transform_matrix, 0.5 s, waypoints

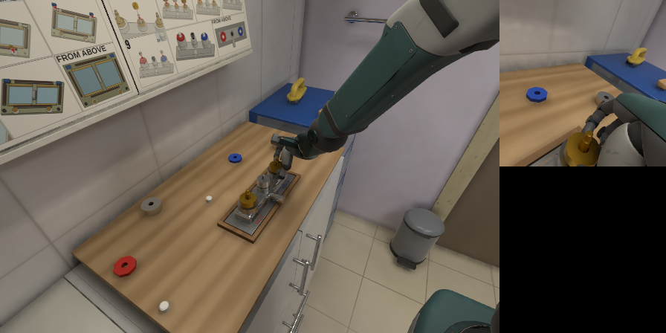R 511 -288 110, 36 18 -92, 44 -90 0, 20, tips 11 24 106, 20 72 109, 6 44 64. Base. Camera 268 228 553, 43 -67 -61, -85 -52 -2
matrix: 0.823 0.439 0.362 0.511 0.402 -0.899 0.176 -0.288 0.402 0.001 -0.916 0.110; gripper: 0.020; thumb: 0.011 0.024 0.106; index: 0.020 0.072 0.109; middle: 0.006 0.044 0.064
base: 0.000 0.000 0.000

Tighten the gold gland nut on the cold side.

matrix: 0.783 0.282 0.555 0.513 0.234 -0.959 0.158 -0.289 0.577 0.006 -0.817 0.110; gripper: 0.005; thumb: 0.023 0.048 0.096; index: 0.022 0.046 0.093; middle: 0.006 0.045 0.063
